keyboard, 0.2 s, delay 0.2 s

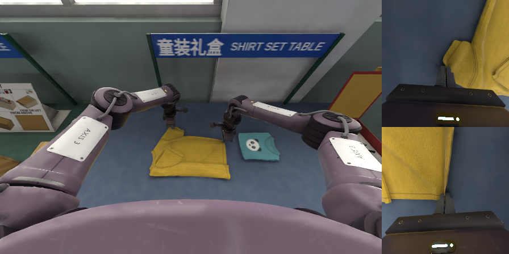R 197 676 378, 0 100 -4, 0 4 100, 2. L -116 666 474, 0 100 -4, 0 -4 -100, 2. Base. Head 0 54. Camera 695, 0 82 58, 100 0 0

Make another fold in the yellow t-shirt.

R> r5 s2 i2 x2 L> a2 r16 s6 i2 x2
